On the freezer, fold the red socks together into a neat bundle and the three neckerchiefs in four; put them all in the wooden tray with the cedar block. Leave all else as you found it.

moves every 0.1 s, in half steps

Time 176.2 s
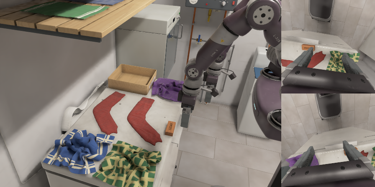C533 R588662494499600500466500406094e620542495 L550653437500600500466500406094e589540423

R502498499 L503498501
B504500500
B514500500
B528500500
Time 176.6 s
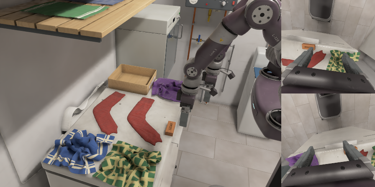C533 R586661495499600500466500406094e617542496 L547652438499600500466500406094e587540424

B540500500
R489504506 L489504504 B549500500
B553500500
B554500500
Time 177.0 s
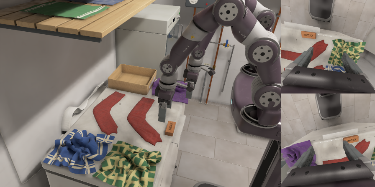C533 R563662504500600500466500406094e598542503 L525653447500600500466500406094e568540431

B549500500
B540500500
R510496497 B529500500
B516500500
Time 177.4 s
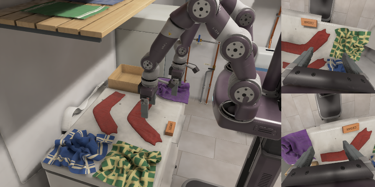C533 R548662509500600500466500406094e581542509 L510653452500600500466500406094e551540437

hold
hold
hold
hold
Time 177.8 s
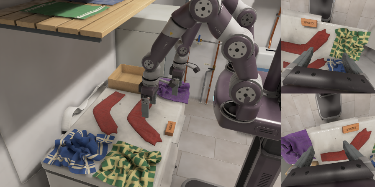C533 R549662509499600500466500406094e580542509 L511653452500600500466500406094e550540438

hold
hold
hold
hold
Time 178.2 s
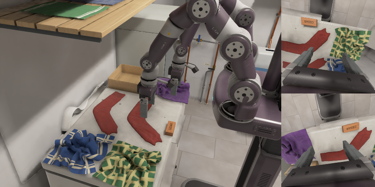C533 R548662509500600500466500406094e580542510 L510653452500600500466500406094e549540438

R495484516502500504500 L497488499502500504500
R484470536501500506500 L487478501503500505500
R478462547501500506500 L480472502501500506500
R475460550503500505500 L480470502501500506500
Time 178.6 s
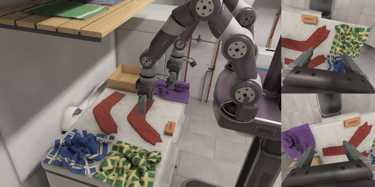C533 R544655517496600501466499406094e583539513 L506649452496600501466500406094e551538437

R473458554504500507500 L480466502502500508500
R472454557505500509500 L478466501503500510500
R472452557505500509500 L478466501503500510500
R472452557502500508500 L478464501502500508500
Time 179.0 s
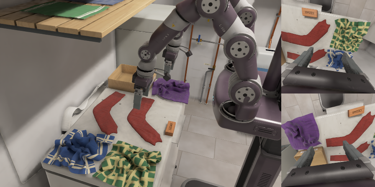C533 R538645529490599503466500406094e588536518 L501641452489599504466500406094e554536435

R472454557502500508500 L478464501502500508500
R472454557505500509500 L477466499504500507500
R473456554505502509500 L477468499504502507500
R475458550504502507500 L479470500502502508500
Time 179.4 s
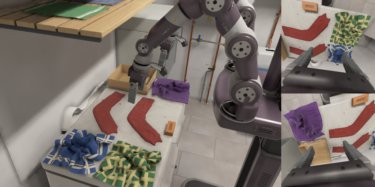C533 R532636542484598505466499406094e591534521 L496634452484599506466500406094e557534433

R478462547504500507500 L484472500502500508500
R481466540504500507500 L487474501501500506500
R489480522 L491484500502500504500
R497492506 L497494499
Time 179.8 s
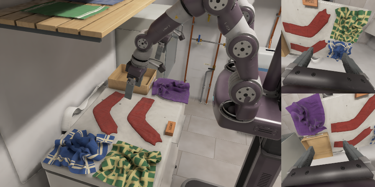C533 R528630549480598507465500406094e592533524 L493630453481598507466500406094e558533432

hold
hold
hold
hold
R504498500 L504498500
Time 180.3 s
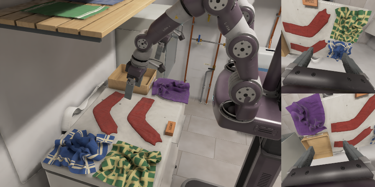C533 R528630549480598507465500406094e592533524 L493630453481598508466500406094e558533432

L506498499
R504498498
hold
hold
hold
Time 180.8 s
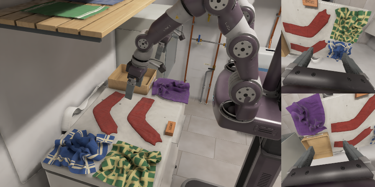C533 R528630549480598507465500406094e592533524 L493630452481598508466500406094e559533432

B504500500
B513500500
L498498501 B522500500
B523500500
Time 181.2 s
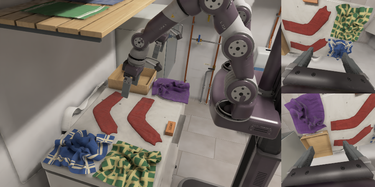C533 R525629550480598507465500406094e587533525 L490629454480598508466500406094e554533434

B514500500
hold
hold
hold
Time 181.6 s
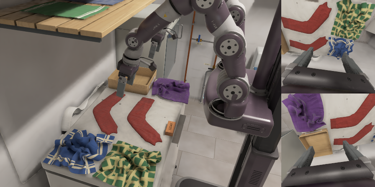C533 R521630552480598507465500406094e585533526 L486629455480598508466500406094e551532435

hold
hold
hold
hold
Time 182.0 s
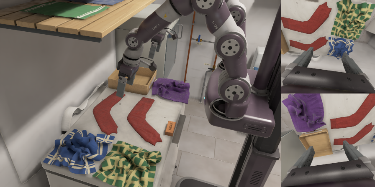C533 R519630552481598507465500406094e584533527 L484630456481598507466500406094e550533435

hold
hold
R487516498500502500460 L497516504499492498460
R463536500500504500460 L486538512500484496460
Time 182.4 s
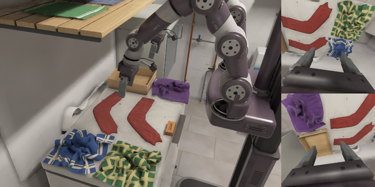C533 R518632551481598507465500407061e582534527 L485632456482598506470501405068e549533436

R451548502501504502473 L477548517502482495467
R450550500501504502500 L477550517502480495500
R452552499501504502500 L482552517500478496500
R452552499501506502500 L484554516500478496500
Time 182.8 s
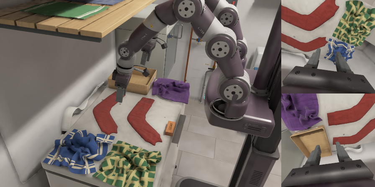C533 R506644552481598509461501408050e570542529 L479644460485599504485502401050e539541441

R449554499499506503500 L482556517500476496500
R444558499500506504500 L479558521502476495500
R441560501502506504500 L478558522501476493500
R440560499 L478560519501474493500
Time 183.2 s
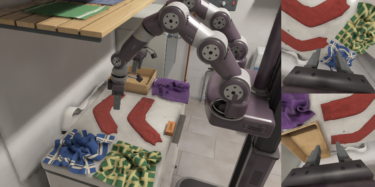C533 R494657552480598510457500410050e558555531 L474658465491600501504502400050e529551446

R442558498501504502500 L478560519502474495500
R444558499502506504500 L479558521500476496500
R445556500500506504500 L481556520500476496500
R447554500500506504500 L481556520502476495500
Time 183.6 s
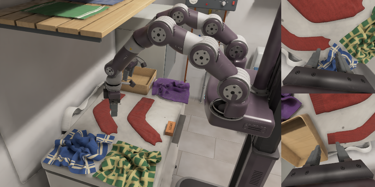C533 R481671552480597511454500411050e548570532 L469671469495600500524501403050e521564450

R449552499 L480552518502478495500
R452550499501504502500 L482548517500480496500
R454544500501506502500 L484544516501482497500
R462538501 L486538512501484497500
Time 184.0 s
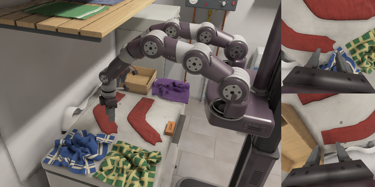C533 R470682552480597512450501413050e541588531 L465682473499600500538500408050e515578454

R479522500500502504500 L494522506501490497500
R495506498
R502496499501500502500
hold
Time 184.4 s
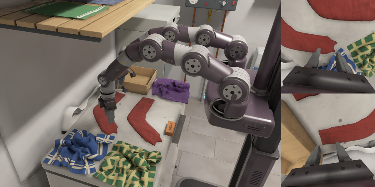C533 R468683552479597512450500413050e540593531 L464684473500600500541500409050e514582454

hold
hold
hold
hold
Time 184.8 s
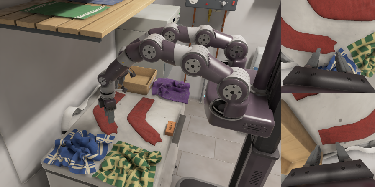C533 R468684552479597512450500413050e540593531 L464684473500600500541500409050e514582454

R502496499 L500498500
hold
hold
hold
R501514502 L503512501
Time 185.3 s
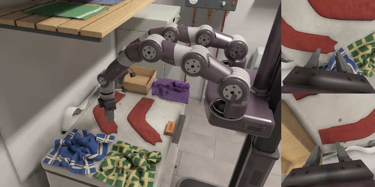C533 R468683552479597512450500413050e540593531 L464684474500600500541500409050e514582454

R499528503 L503528501
R496536502 L501536502
R495540503 L499538503
R496542502 L501540502499500503500
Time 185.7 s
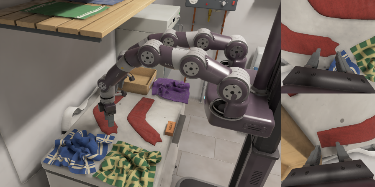C533 R467691553479597512450500413050e539603532 L463692474501600500541500409050e512589455

R496540502 L501540502
R498536501 L501536502
R498530501 L501530502
R500518500 L502518499
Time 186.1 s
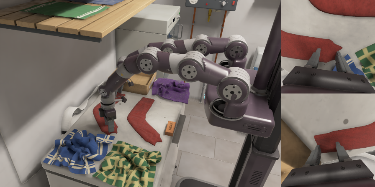C533 R465700553479597512450500413050e540616532 L463701475500600500541500409050e511596456

L502504499
hold
hold
hold
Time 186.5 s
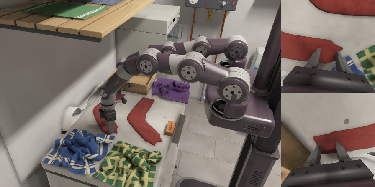C533 R465701553479597512450500413050e540618532 L463701475499600500541500409050e511597456

hold
R506496499
R508496498
hold
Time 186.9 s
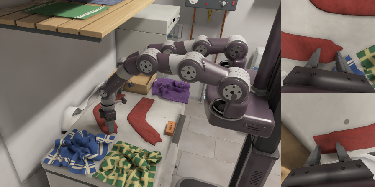C533 R466701553479597512450500413050e540616532 L463701475499600500541500409050e511597456

hold
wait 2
R504500500 L502500499
R504502500 L502504499
R503504501 L502504499
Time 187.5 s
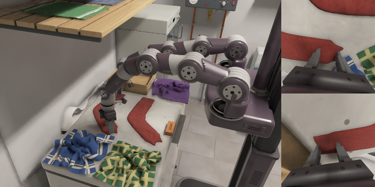C533 R465701553479597512450500413050e540617532 L463702474499600500541500409050e511597456

R503504501 L503504501
R504504500 L503506501
L502506499
hold
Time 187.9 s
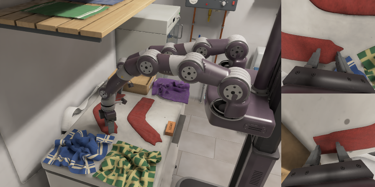C533 R465701553479597513450500413050e540619532 L463702475499600500541500409050e511598456

R504506500
L504504498
hold
hold
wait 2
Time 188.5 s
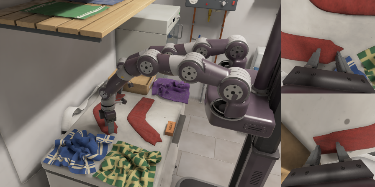C533 R465701553479597513450500413050e540620532 L463702475499600500541501409050e511598455

R504506500500500500493 L502504499499500498493
hold
L504506498
hold
R506504499497500499492 L504504498500500500492
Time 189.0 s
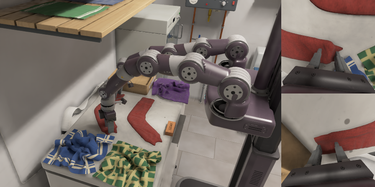C533 R465701553479597513450500413043e540620532 L463702475499600500540501409043e511598455

hold
R504506500500500500500
hold
R506506499500500500493 L504504498497500499493
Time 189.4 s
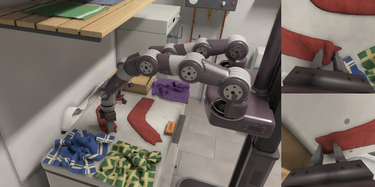C533 R465701553479597512450500413035e540620532 L463702475499600501540501409035e511598455

R506504499
L504506500
R504506500
R504506500500500500493 L505504497500498500493
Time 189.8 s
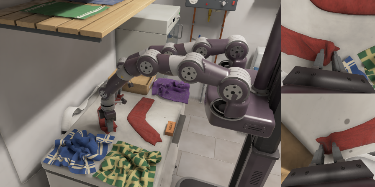C533 R465701553479597512450500413028e540620532 L463702475499600500540500408028e511598456

hold
L504506498499500498500
hold
R506504499500500500493 L504506498499500498493
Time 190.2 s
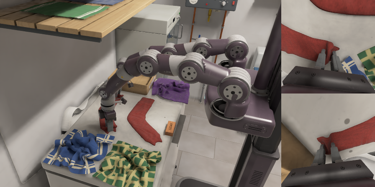C533 R465701553478597512450500413021e540620532 L463702475499600500541501409021e511598456

R506506499 L504504498
hold
hold
R506506499499500498494 L505506497500500500494
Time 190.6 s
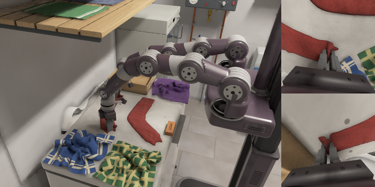C533 R465701553478597512450500413015e540619532 L463702475499600500541500409015e511598455

hold
R506504499500500500497
hold
R504506500 L505504497499500498495
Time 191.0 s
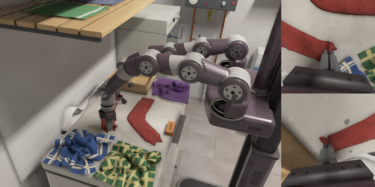C533 R465701553479597512450500413004e540619532 L463702475499600501541501409008e511598455

hold
L504506498
R506504499500502500490
hold
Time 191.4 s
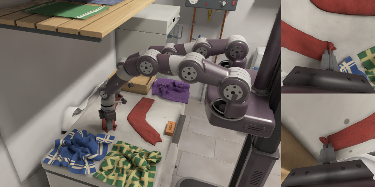C533 R465701553478597512450500413004e540619532 L463702475499600501540501409004e511598455

hold
R504506500
hold
hold
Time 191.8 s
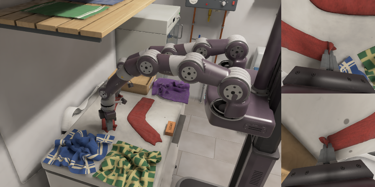C533 R465701553479597512450500414004e540620532 L463702475499600501540501409004e511598455

R508494498499498498500 L507492501
R511482494 L510478506497498499500
R514472492499498498500 L514468508
R518466490500498496500 L519464505499498498500
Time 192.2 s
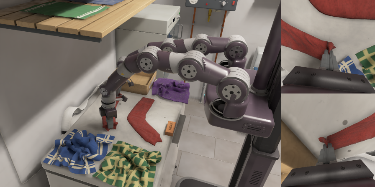C533 R466698552479597511451500413004e539611532 L464699476499600500541500409004e512593456

R518468488 L519466501
R517472486498500496500 L518470499499498498500
R517472486497498495500 L520474496
R522474486497498495500 L525476491500498500500
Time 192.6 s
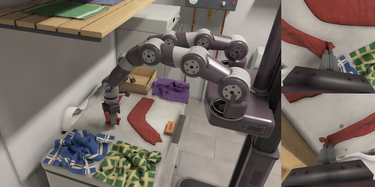C533 R469693550482598510451500413004e539602531 L468693476500600499542499409004e514586457

R527474483497498495500 L532478484500496500500
R531476481496496493500 L538478481
R532478480496496493500 L541480479499498498500
R536484478495496491500 L542484481499496498500
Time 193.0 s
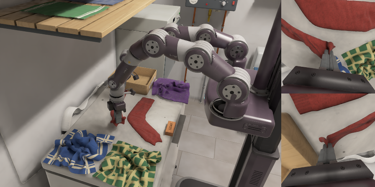C533 R475687546486599507454500411004e540592530 L476688472500600500544500410004e517576455

R536490478496498493500 L542492481500496500500
R535496476497498495500 L540496482500498500500
R535498476497496495500 L541498479500496500500
R537502475496496493500 L543500479
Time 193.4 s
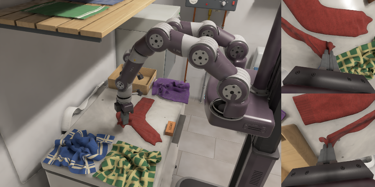C533 R482686540491599505456500410004e541585528 L484687468500600500547500412004e520571454

R538502474497496495500 L544502480499496498500
R539504476499496494500 L546502479499496498500
R537504480499496494500 L544502480
R535504481497496495500 L542504481500496500500
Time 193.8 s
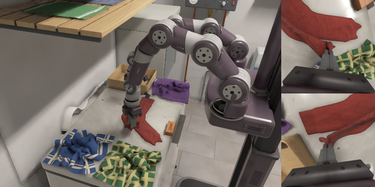C533 R489688536495600503458501409004e543581526 L493687464500600500549500413004e522567452

R534504483498496496500 L541504484
R534508488498498496500 L538504486500496500500
R532510492 L535506490
R529512495498500496500 L535510492
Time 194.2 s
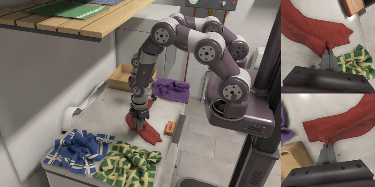C533 R497690532497600501460500408004e544579525 L502689461500600500551500414004e524566452

R530516497 L534516495
R530520500 L531520499
R529522502499498498500 L532522500
R525522504 L531522503
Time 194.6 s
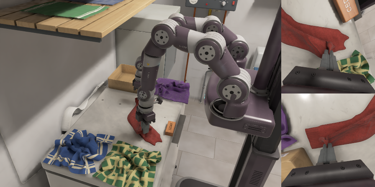C533 R503694532499600501461500408004e544580525 L509693460500600500551500414004e524568454

R526522506 L528526505
R524522507 L526526506
R523522508499500498500 L524526507
R520520507 L522522506
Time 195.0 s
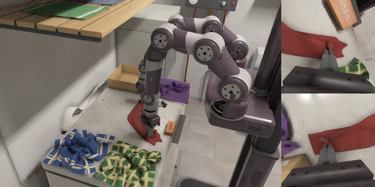C533 R508700534500600500461500408004e544582527 L514699462500600500551500414004e524573457

R512512505 L514512504
L507504501
hold
hold
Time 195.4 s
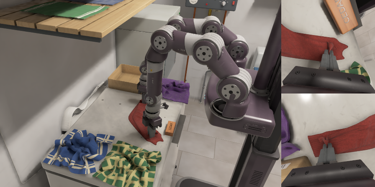C533 R509701534500600500461500408004e544583528 L516701462500600500551500414004e524575458

hold
R504500503500502500512 L502498495498500501511
R506500506500502500523 L502496492498500501523
R507500508 L504498491
R505498509500500500511 L507498492498500501511
